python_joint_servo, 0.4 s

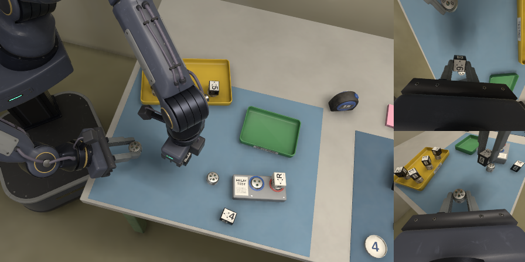R joints -36 71 -5 80 -94 -33 50, 464 286 78, 4 84 -54, 100 -4 0, 32. L joints 21 41 7 73 -27 63 29, 549 387 114, 1 0 -100, -55 83 0, 29. Torso joints 514. Camera 807 243 865, -36 24 -90, 46 89 6
right.servo_j([-0.632, 1.238, -0.080, 1.397, -1.643, -0.568, 0.877])
right.gripper.move(0.032)
left.servo_j([0.362, 0.710, 0.117, 1.268, -0.465, 1.103, 0.509])
left.gripper.move(0.029)
torso.move(0.514)

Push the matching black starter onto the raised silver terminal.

right.servo_j([-0.853, 1.281, -0.104, 1.432, -0.831, -0.350, 0.455])
right.gripper.move(0.000)
left.servo_j([0.388, 0.531, 0.044, 1.497, -0.410, 1.021, 0.746])
left.gripper.move(0.000)
